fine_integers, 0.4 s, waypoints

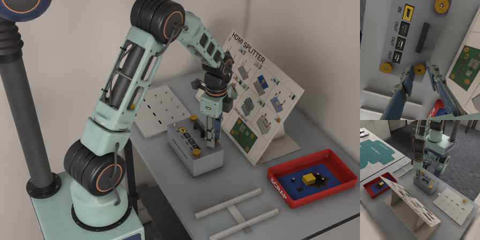R 459 183 961, 1 0 -100, 83 55 1, 31. Base. Camera -137 -770 1970, 34 69 -64, 89 -45 0
45885,18340,96142,14836,27618,116,3104,0,0,0

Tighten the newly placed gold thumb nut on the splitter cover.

45795,18331,96160,260,31381,135,3107,-14,-6,1
